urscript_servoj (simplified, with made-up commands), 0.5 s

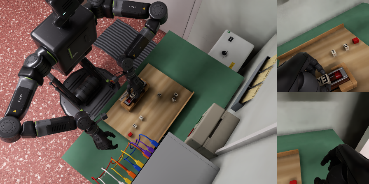R joints 113 66 -121 121 -138 54 -57, 518 -262 940, 31 43 -85, 81 -59 0, 19, tips 15 23 124, 15 71 126, 6 43 74, -10 40 66, -22 39 60. L joints 103 27 -110 122 49 -67 113, 430 6 900, -3 -24 -97, -100 -1 4, 15, tips 15 -26 124, 15 -67 126, 6 -45 63, -10 -42 56, -22 -41 51. Torso joints 264. Base. Camera 724 -405 2246, -19 31 -93, 80 60 3
right: servoj([1.9641, 1.1461, -2.1103, 2.1118, -2.4101, 0.9362, -1.0028])
right: rq_move(204)
right: set_thumb([0.015, 0.023, 0.124])
right: set_index([0.015, 0.071, 0.126])
right: set_middle([0.006, 0.043, 0.074])
right: set_ring([-0.010, 0.040, 0.066])
right: set_little([-0.022, 0.039, 0.060])
left: servoj([1.7970, 0.4752, -1.9263, 2.1226, 0.8570, -1.1647, 1.9686])
left: rq_move(215)
left: set_thumb([0.015, -0.026, 0.124])
left: set_index([0.015, -0.067, 0.126])
left: set_middle([0.006, -0.045, 0.063])
left: set_ring([-0.010, -0.042, 0.056])
left: set_little([-0.022, -0.041, 0.051])
set_torso([0.264])
set_base([0.000, 0.000, 0.0000])

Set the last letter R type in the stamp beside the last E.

right: servoj([1.9627, 1.1451, -2.1108, 2.1104, -2.4113, 0.9352, -1.0020])
right: set_thumb([0.016, 0.023, 0.124])
right: set_index([0.015, 0.070, 0.126])
right: set_little([-0.021, 0.039, 0.060])
left: servoj([1.8805, 0.5891, -1.9384, 1.9647, 1.0389, -0.9861, 1.5361])
left: rq_move(205)
left: set_thumb([0.015, -0.023, 0.124])
left: set_index([0.015, -0.070, 0.126])
left: set_middle([0.006, -0.043, 0.072])
left: set_ring([-0.010, -0.040, 0.064])
left: set_little([-0.021, -0.039, 0.060])
